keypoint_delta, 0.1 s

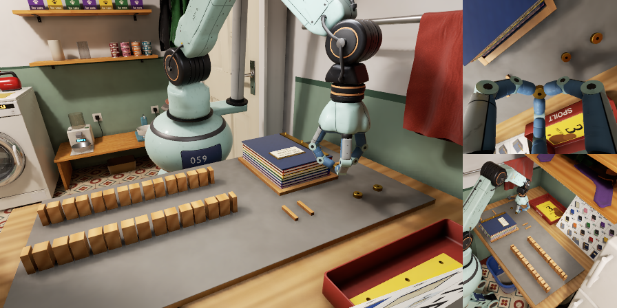R 216 269 516, 1 100 0, 77 -1 -64, 15, tips 0 -16 132, 13 8 132, -13 7 132. Base. Camera 363, -2 40 92, 100 4 0

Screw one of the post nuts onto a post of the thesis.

R498487524505501485490501517t500504498i494497496m506497496 B500500500
